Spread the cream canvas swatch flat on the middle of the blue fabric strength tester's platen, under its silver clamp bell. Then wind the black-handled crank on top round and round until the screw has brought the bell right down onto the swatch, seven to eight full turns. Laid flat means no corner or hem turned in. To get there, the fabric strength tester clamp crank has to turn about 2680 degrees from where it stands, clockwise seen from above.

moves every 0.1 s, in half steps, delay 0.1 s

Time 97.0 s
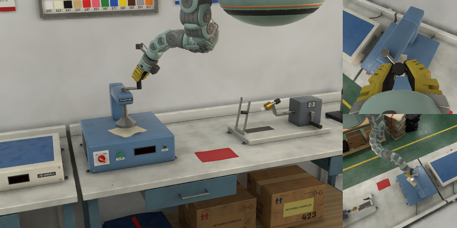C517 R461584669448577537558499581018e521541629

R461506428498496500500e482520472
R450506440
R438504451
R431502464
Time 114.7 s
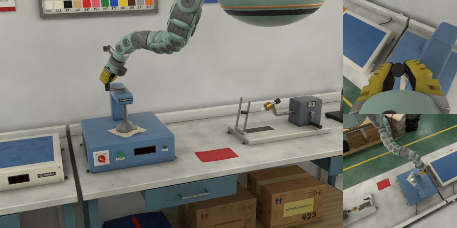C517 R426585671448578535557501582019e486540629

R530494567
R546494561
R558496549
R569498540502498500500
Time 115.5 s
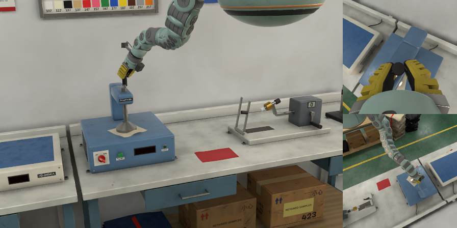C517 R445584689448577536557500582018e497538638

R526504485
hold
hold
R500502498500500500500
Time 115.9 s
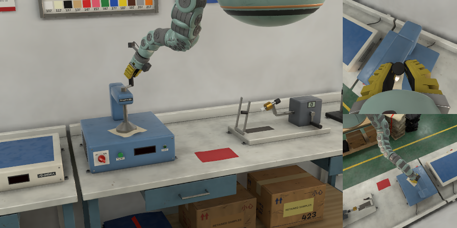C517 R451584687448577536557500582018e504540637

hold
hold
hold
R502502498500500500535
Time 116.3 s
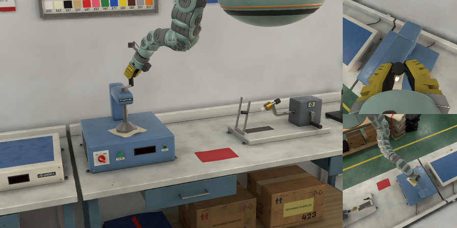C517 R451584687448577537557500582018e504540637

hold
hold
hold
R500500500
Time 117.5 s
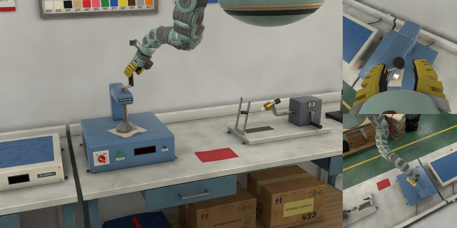C517 R454581685448577536557500582052e508538637

R537460473505498507500e563494484
R539462475507498511522e562502478
R532468478507498511500e554502477
R526478483505498509500e540504481
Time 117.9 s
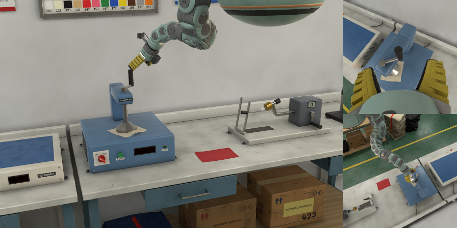C517 R462572679443572540557499582084e521537633

R515486490e523504487
R506492497500500504500
hold
hold
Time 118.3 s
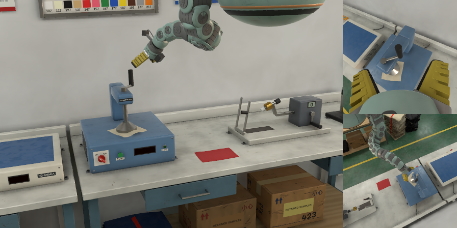C517 R465569677441569541557500582087e527537630

hold
hold
hold
hold
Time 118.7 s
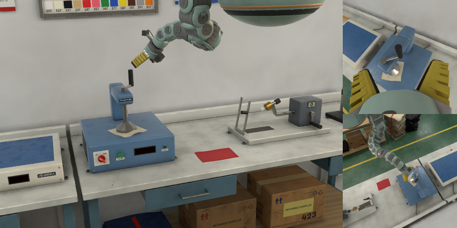C517 R465569677441569541557500582087e527537630

hold
hold
hold
hold
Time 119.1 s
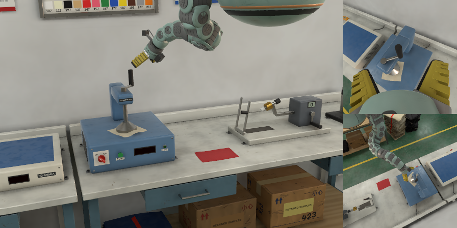C517 R465569677441569541557500582087e527537630

done
